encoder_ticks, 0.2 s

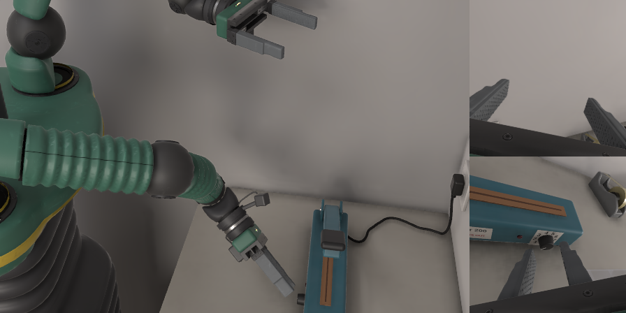R joints -13 104 48 68 48 -86 99, 563 -7 49, 65 -49 -58, -11 -82 57, 36. L joints 18 18 -8 135 119 74 18, 557 187 518, 84 -53 -7, -54 -83 -12, 110. Torso joints 912. Camera 483 -903 1018, -3 81 -58, 100 4 1
1897,3229,2599,2827,2596,1071,3170,36,2251,2249,1962,3583,3397,2886,2253,110,912

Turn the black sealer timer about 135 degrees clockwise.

1900,3247,2589,2784,2587,1108,3156,36,2251,2248,1962,3584,3397,2886,2253,110,912
